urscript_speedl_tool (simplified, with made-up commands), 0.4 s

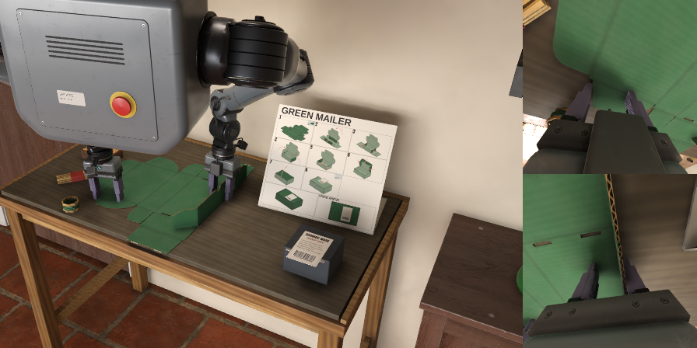R -102 897 1363, -6 99 -8, 90 2 -45, 43. L -432 899 1345, 4 100 -1, 98 -4 -21, 62. Base. Camera 927, 1 52 85, 100 -2 0

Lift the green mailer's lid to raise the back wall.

right: speedl(in_tool([0.000, 0.000, 0.000, 0.00, 0.00, 0.00]), a=5)
right: rq_move(137)
left: speedl(in_tool([-0.002, 0.002, -0.011, -0.03, 0.31, 0.01]), a=5)
left: rq_move(91)
set_base([0.000, 0.000, 0.000])
